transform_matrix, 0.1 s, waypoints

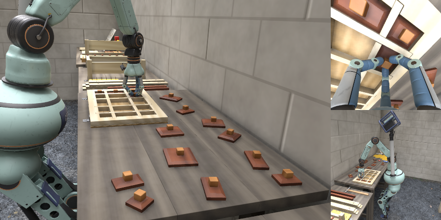R 377 211 34, 5 0 -100, 100 -1 5, 18, tips 0 -14 143, 16 8 145, -16 8 144. Base. Camera 128 -1072 388, 29 90 -32, 96 -29 4
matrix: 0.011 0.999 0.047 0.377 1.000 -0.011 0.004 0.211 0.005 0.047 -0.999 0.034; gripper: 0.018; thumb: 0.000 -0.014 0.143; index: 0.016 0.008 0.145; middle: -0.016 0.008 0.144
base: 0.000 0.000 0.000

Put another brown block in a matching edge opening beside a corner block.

matrix: 0.012 0.999 0.052 0.378 1.000 -0.012 -0.004 0.211 -0.003 0.052 -0.999 0.048; gripper: 0.023; thumb: 0.000 -0.018 0.143; index: 0.016 0.009 0.144; middle: -0.018 0.009 0.144
